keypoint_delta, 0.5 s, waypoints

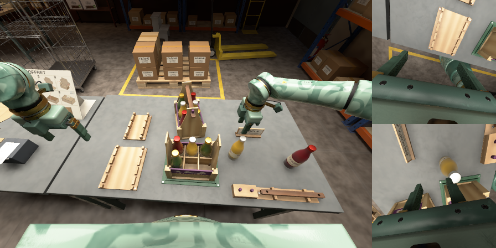R 251 495 383, 0 100 0, -1 0 -100, 52. L -381 384 252, 0 100 0, 100 0 0, 110. Base. Head 0 52. Camera 694, 0 78 62, 100 0 0

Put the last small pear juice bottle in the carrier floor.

R500501502501500498501499498 L501500500500500503500500503 B465528471
